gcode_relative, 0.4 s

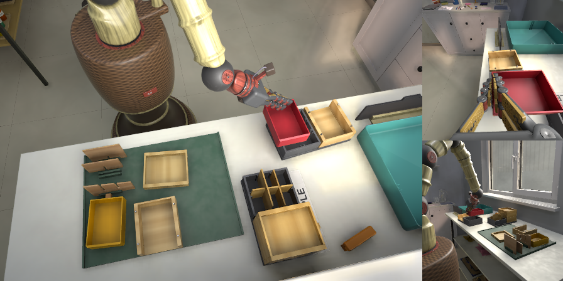R 625 294 138, 27 72 -64, 94 -33 2, 2. Camera 939 -173 853, -40 25 -88, 55 84 -1

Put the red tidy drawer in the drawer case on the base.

G91 G1 X21.3 Y89.6 Z1.3 A-0.6 B-0.7 C1.5 S0.0
